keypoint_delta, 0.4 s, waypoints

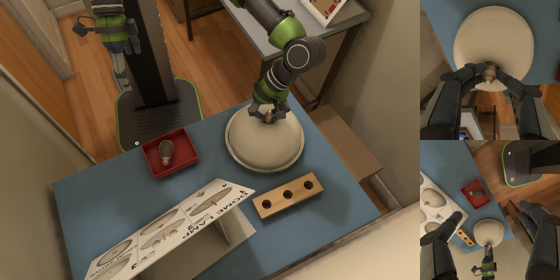R -217 538 481, 0 100 0, -3 0 100, 100, tips 0 -59 146, 12 58 147, -12 58 147. L 129 723 450, 8 100 0, -98 8 -16, 14, tips 0 17 144, 12 -13 145, -12 -15 146. Base. Camera 868, -5 89 46, 100 5 0

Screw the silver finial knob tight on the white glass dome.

R500500500501500496501500505t500500500i500500500m500500500 L506499510514499506471501463t500475487i500517492m500520491 B500500500
